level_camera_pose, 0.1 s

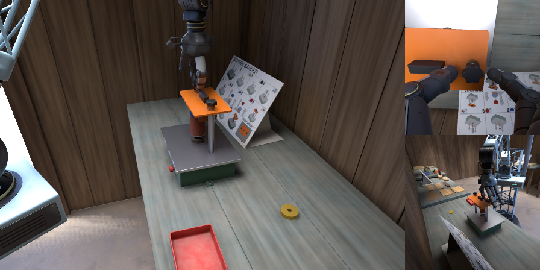R -21 368 987, 1 100 0, -27 0 96, 47, tips 0 -36 176, 30 125 157, 0 34 178, -30 125 157. Camera 663, 0 52 86, 100 1 0
R495592497501600500473500596047t500500500i500500500m500500500r500500500

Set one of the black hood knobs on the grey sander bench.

R495592497501600500505500600040t500505500m500495500
